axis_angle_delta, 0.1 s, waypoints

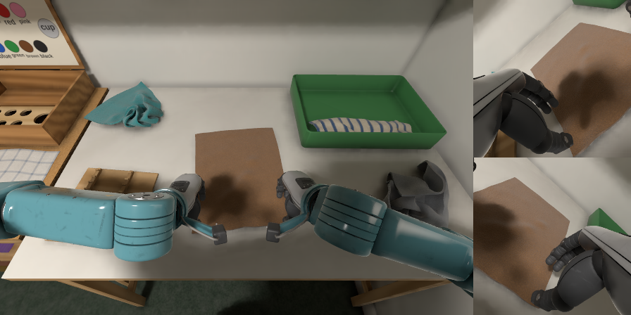R 392 -105 64, 3 8 -100, 100 2 3, 44, tips 15 17 125, 21 77 126, 4 76 126. L 386 83 63, 3 -8 -100, -100 -2 -3, 44, tips 15 -17 125, 21 -77 126, 4 -77 126. Base. Head 0 52. Camera 166 0 520, 62 0 -78, 0 -100 0

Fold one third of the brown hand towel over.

right position: 0.2 -0.2 -1.2; rotation: -0.76 0.00 0.65 1.9; gripper: 4.2; thumb: 0.0 0.0 0.0; index: 0.0 -0.2 0.0; middle: 0.0 -0.1 0.0
left position: -0.5 -0.3 -1.2; rotation: 0.63 0.13 0.76 1.6; gripper: 3.9; thumb: 0.0 -0.2 0.0; index: 0.0 0.3 -0.1; middle: 0.0 0.1 -0.1
base: 0.0 0.0 0.0
head: 0.0 0.5
